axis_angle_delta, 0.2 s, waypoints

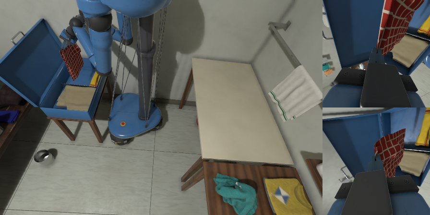R 456 -223 475, 63 -1 -78, -78 1 -63, 3. L 461 -55 476, 63 -1 -78, -78 2 -63, 2. Base. Camera -172 939 1215, -7 -58 -81, -99 -2 10

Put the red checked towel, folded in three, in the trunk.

right position: -0.2 -1.8 -0.7; rotation: 0.13 0.99 0.00 3.2; gripper: 0.5
left position: -0.3 -1.7 -0.7; rotation: -0.01 1.00 0.00 3.4; gripper: 0.0
base: 0.0 0.0 0.0
